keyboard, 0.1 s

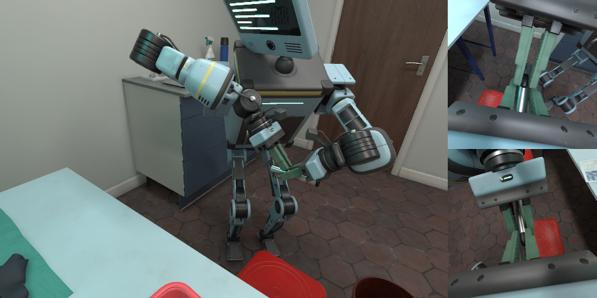R 189 348 616, 55 74 -38, -57 0 -82, 12. L 197 376 611, -64 64 43, 56 0 83, 23. Camera 1222, 1 44 90, 100 -3 0

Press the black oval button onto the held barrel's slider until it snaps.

R> x12 L> x23
